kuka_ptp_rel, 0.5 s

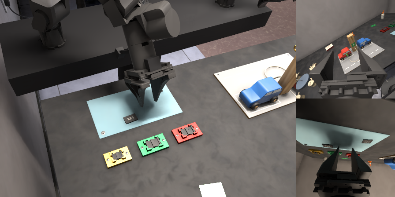R joints 39 3 145 0 111 30, 329 -136 23, 61 3 -79, -5 100 0, 38. L joints -55 -51 171 16 20 120, 281 315 199, 91 -34 -25, -41 -88 -26, 75. Camera 680 -345 522, -55 33 -77, 44 89 6

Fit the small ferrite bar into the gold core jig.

R: PTP_REL {A1 2.92, A2 -1.67, A3 -7.03, A4 9.50, A5 -1.26, A6 0.70}
R: GRIP(38.0)
